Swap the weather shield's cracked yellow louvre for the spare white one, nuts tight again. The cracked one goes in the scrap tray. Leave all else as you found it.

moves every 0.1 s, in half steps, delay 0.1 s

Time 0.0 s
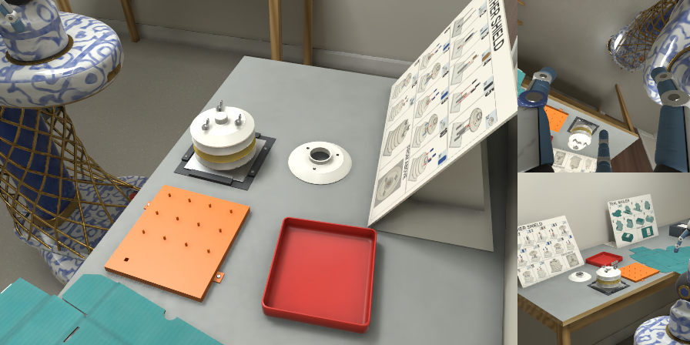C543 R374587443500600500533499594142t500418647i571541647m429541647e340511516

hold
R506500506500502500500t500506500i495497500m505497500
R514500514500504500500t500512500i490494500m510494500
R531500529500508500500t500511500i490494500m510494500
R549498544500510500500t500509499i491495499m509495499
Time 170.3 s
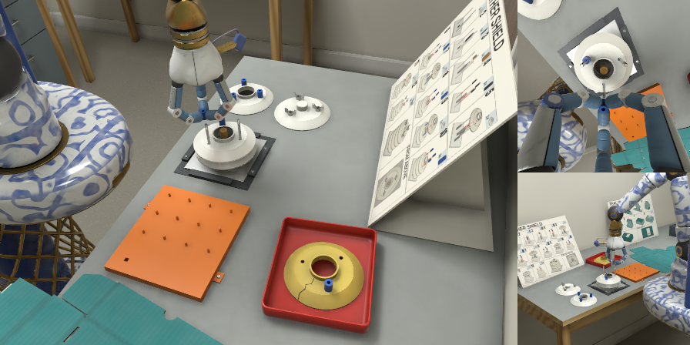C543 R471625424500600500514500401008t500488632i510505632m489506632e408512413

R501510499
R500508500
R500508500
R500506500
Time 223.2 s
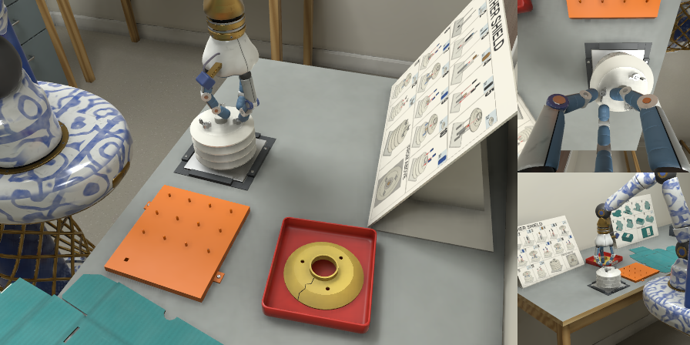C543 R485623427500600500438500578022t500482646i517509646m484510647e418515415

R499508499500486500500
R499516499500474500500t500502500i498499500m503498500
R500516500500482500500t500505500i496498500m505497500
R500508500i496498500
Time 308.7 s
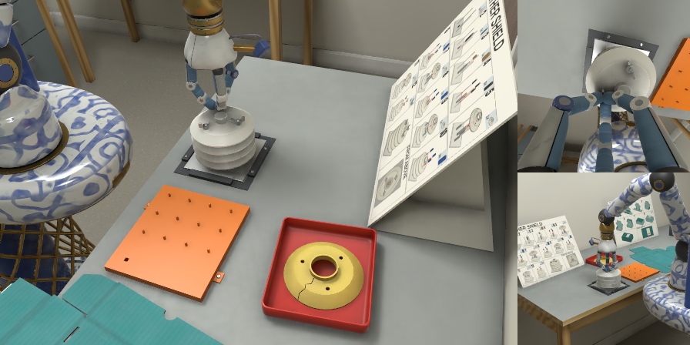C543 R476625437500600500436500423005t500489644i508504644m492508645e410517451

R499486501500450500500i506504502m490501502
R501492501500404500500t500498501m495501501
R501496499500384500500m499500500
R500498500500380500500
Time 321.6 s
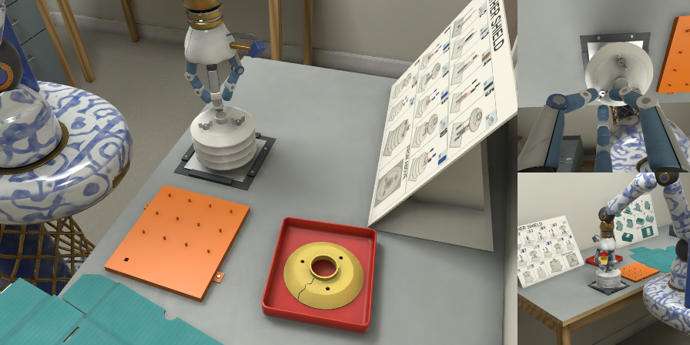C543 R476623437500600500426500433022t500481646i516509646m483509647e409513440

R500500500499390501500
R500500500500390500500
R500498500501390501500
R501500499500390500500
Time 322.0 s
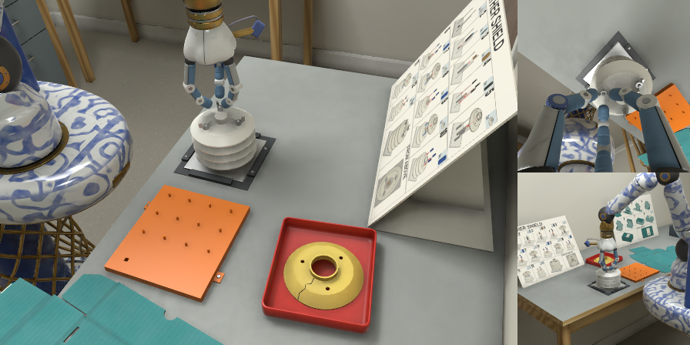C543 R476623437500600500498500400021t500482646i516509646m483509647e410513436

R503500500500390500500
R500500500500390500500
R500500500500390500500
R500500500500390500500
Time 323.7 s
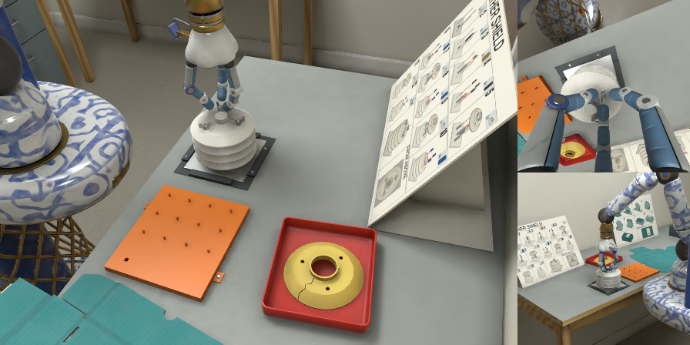C543 R477625438500600500593500537020t500482646i516509646m484509647e412513431

R500502500500500500500t500504500i496498500m504498500
R499500499501510499500t500504500i496498500m499501500
R499500499500548500500t500504500i496498500
R499500499500588500500t500499500i496498500
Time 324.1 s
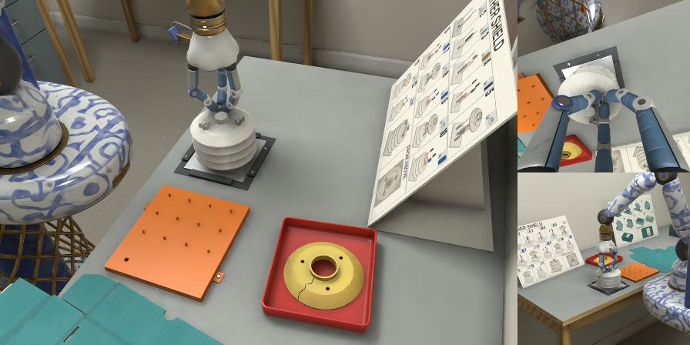C543 R477626438500600500593500537011t500487647i511506647m488508647e413513432

R500500500500608500500i496497500
R499500499501612499500i495497500
R497500497500614500500t500505498i497498497m501493498
R497502497500614500500t500510496i494497495m500489498
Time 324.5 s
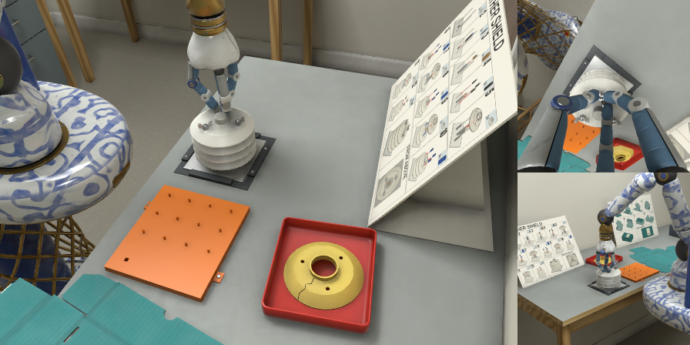C543 R477626438500600500594500466011t500485647i507504647m490514646e413513434

R496502499500612500500t500513495i491495493m500488498
R496500499501612499500t500510495i494496496m499492499e496502518
R496502499501612499500t500508496i493496496m505493497
R497502500500614500500
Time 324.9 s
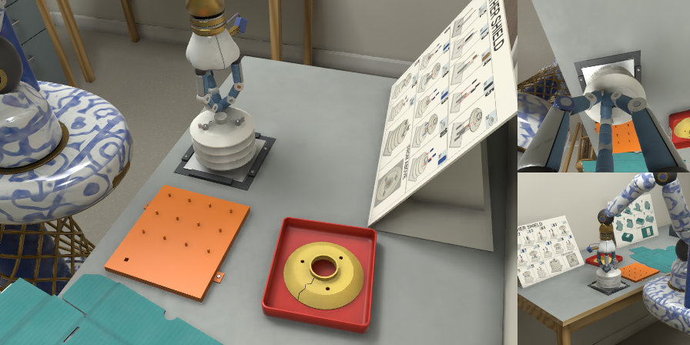C543 R477626437500600500538500407002t500489646i504502644m493509644e412513436

R497502500500614500500
R496500501500606500500t500506497i495497497m502495498
R496500501500566500500t500502499i498499499m500498500
R499498501500524500500t500500499i500501500m498500501
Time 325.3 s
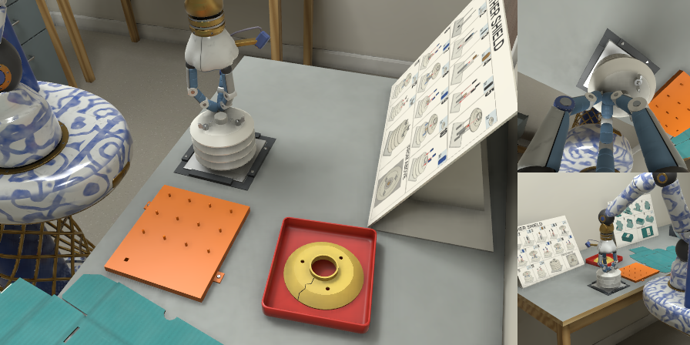C543 R476626437500600500458500409002t500489646i505502644m496510643e411514440

R499492501t500499500i500502500m496500501
R499486501i501502500m495500501
R500486500t500498500i502502500m494500501
R500490500t500496500i506504501m492501501
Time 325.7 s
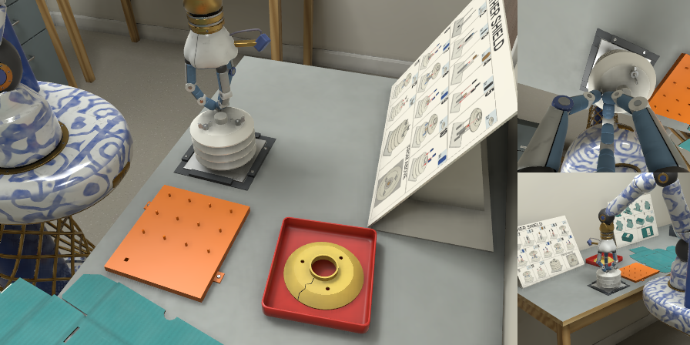C543 R476624437500600500449500414006t500487646i506503645m494511644e410513440

Rt500496500i507505501m490501502
Rt500497500i507504501m493499502
Rt500498500i505503501m497498501
Rm500498501
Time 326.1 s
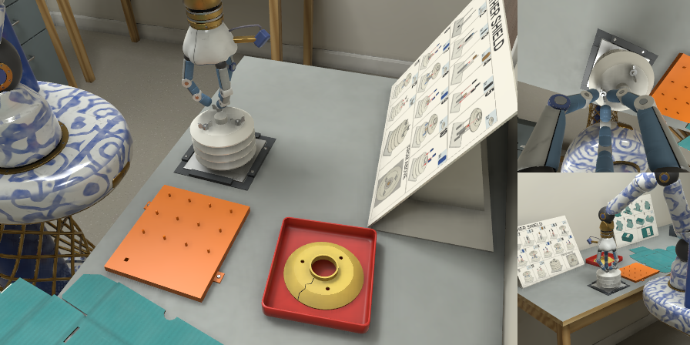C543 R476623437500600500449500414018t500483646i513507645m485512646e410513439

hold
hold
R500492500m500499500
R500480500
R500458500
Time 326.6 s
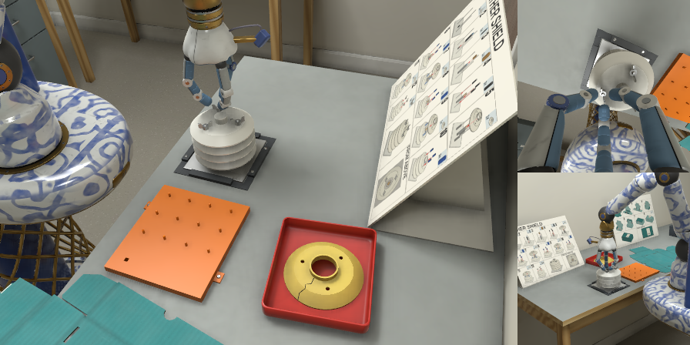C543 R476623437500600500449500414021t500482646i516509646m484510647e409513439

R501440499t500497500i503502500m497501500
R506428494t500491500i508505500m492504500
R514430489t500486500i512507500m488507500
R527446479
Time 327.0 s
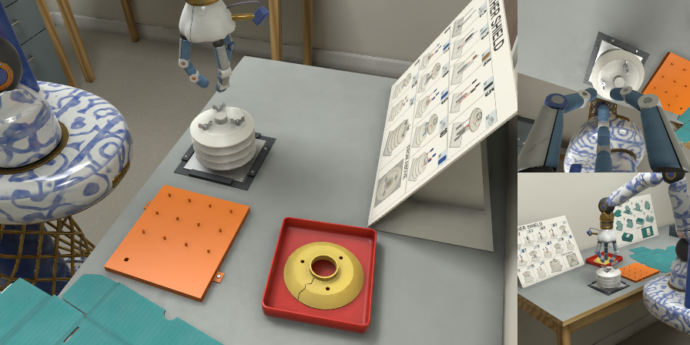C543 R477611437501600500449500414027t500478646i518510646m481510647e404511434

R538466470
R543486469
R537496472
R524500482
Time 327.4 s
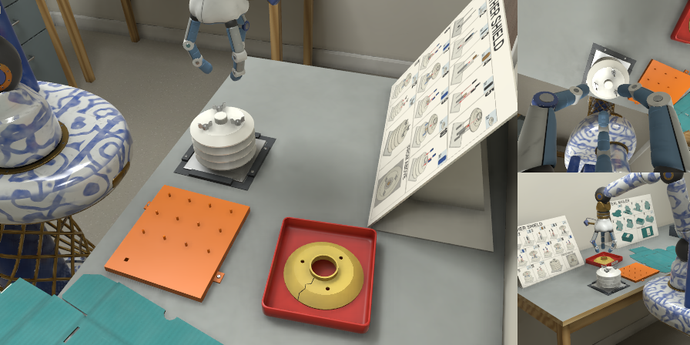C543 R484603431500600500449500414049t500467646i528516646m472516647e407512435

R513500490
R506500497
R501500499
hold
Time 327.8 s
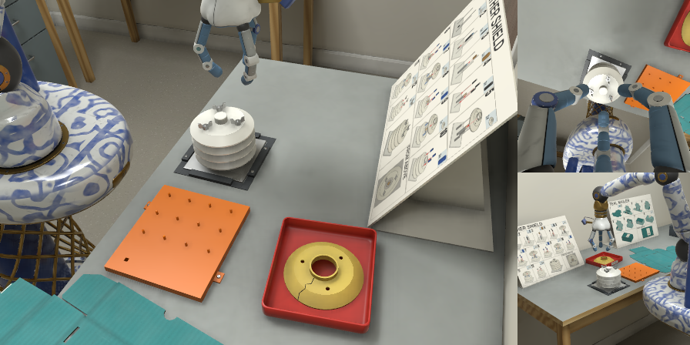C543 R487603429500600500449500414049t500467646i528516646m472516647e411513436

hold
hold
hold
hold
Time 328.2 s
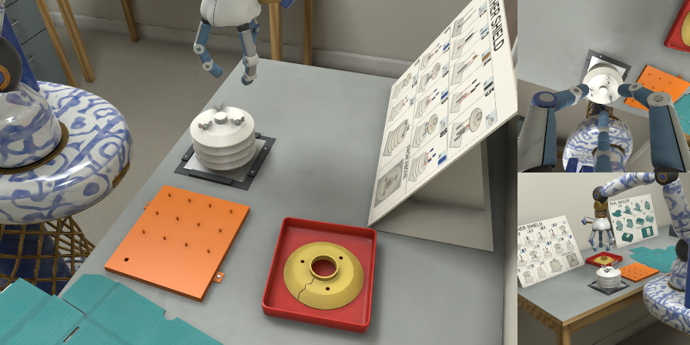C543 R487603429500600500449500414049t500467646i528516646m472516647e411513436

hold
hold
hold
hold
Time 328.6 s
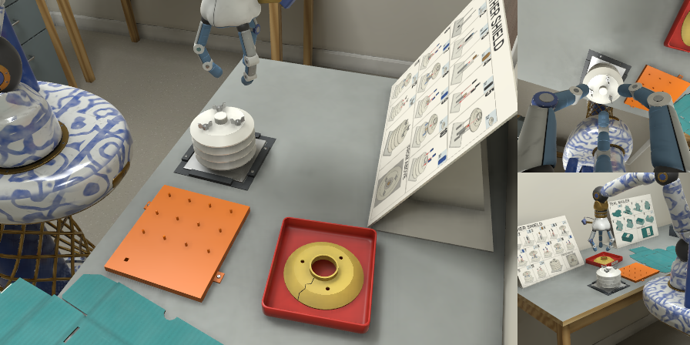C543 R487603429500600500449500414049t500467646i528516646m472516647e411513436

done
